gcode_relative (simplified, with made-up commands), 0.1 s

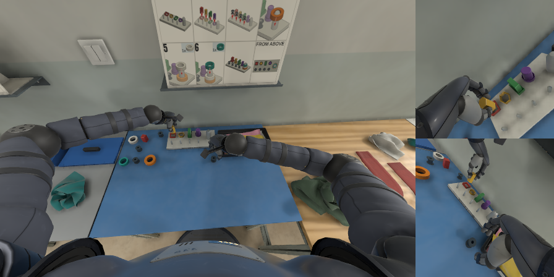R 479 -38 97, 0 0 -100, 93 37 0, 48, tips 15 15 124, 24 78 126, 6 78 125, -10 40 66, -21 39 60. L 637 192 96, 1 1 -100, -100 10 -1, 16, tips 15 -31 124, 24 -61 125, 6 -63 126, -10 -43 56, -22 -42 51. Base. Head 0 52. Camera 125 0 658, 62 0 -79, 0 -100 0

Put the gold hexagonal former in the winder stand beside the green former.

T2 G91 G1 X3.2 Y-9.5 Z-4.8 A0.0 B0.1 C0.5 S1.4
